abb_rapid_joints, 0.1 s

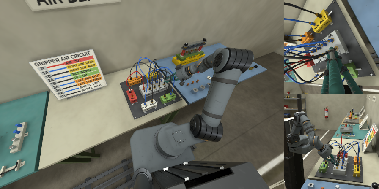R joints 87 -61 32 106 42 54 -102, 517 -174 113, 41 47 -78, 41 -86 -30, 12. Torso joints 741. Base. Head -13 55. Camera 10 154 714, 56 -13 -82, -22 -98 0
MoveAbsJ [86.7,-61.1,31.9,106.3,42.2,53.8,-101.8], vmax, fine, tool0;
g_MoveTo 11.9;
Set_torso [741.1];
Set_base [0.0,0.0,0.0];
Set_head [-12.6,55.0];

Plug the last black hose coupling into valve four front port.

MoveAbsJ [87.1,-61.6,32.7,106.7,43.6,53.0,-103.0], vmax, fine, tool0;
g_MoveTo 0.0;
Set_base [0.0,0.1,0.0];
